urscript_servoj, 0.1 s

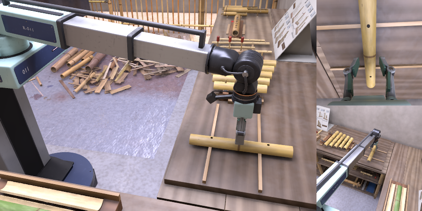R joints 8 85 216 200 0 -85 -8, 915 -123 87, 0 0 -100, 0 100 0, 54. Torso joints 623. Camera 889 -838 670, -25 79 -56, 96 26 -6
servoj([0.1420, 1.4807, 0.216, 0.200, 0.0024, -1.4792, -0.1406])
rq_move(112)
set_torso([0.623])

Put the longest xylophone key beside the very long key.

servoj([0.1407, 1.4681, 0.217, 0.201, 0.0021, -1.4668, -0.1390])
